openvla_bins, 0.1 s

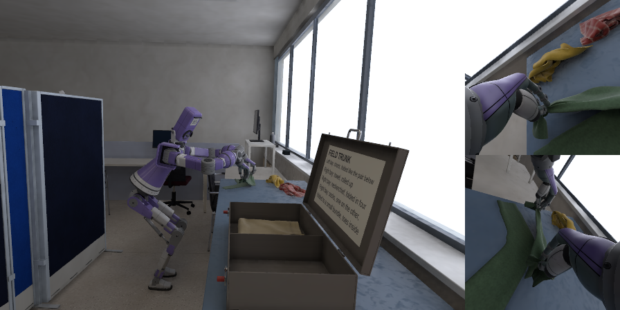R 79 182 2362, -2 99 12, 68 -7 73, 0, tips 15 46 121, 17 60 125, 4 55 123, -12 53 122. L 155 157 2583, -2 99 13, -99 0 -16, 0, tips 15 -47 121, 26 -56 125, 3 -58 125, -12 -53 122. Base. Camera 543, 3 -99 -12

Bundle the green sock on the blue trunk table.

121 128 128 128 128 128 0 128 128 128 128 128 128 128 128 128 128 128 128 121 127 128 128 128 128 0 128 128 128 128 128 128 128 128 128 128 128 128 128 128 128
